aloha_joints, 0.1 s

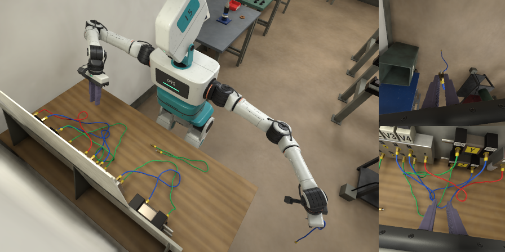R joints 129 74 -104 130 -84 90 55, 401 -300 240, 35 0 -94, 0 -100 0, 26. L joints 105 85 -94 49 -124 93 -104, 272 850 182, -20 43 -88, -91 -42 0, 13. Torso joints 329. Base. Camera 767 444 1095, -51 -26 -82, -56 83 9
[1.829, 1.480, -1.636, 0.855, -2.163, 1.620, -1.821, 0.10, 2.249, 1.292, -1.810, 2.263, -1.464, 1.567, 0.962, 0.20, 0.329, 0.000, 0.000, 0.000]

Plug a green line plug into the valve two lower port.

[1.830, 1.482, -1.637, 0.860, -2.164, 1.620, -1.819, 0.00, 2.249, 1.292, -1.810, 2.263, -1.464, 1.567, 0.962, 0.20, 0.329, 0.000, 0.000, 0.000]
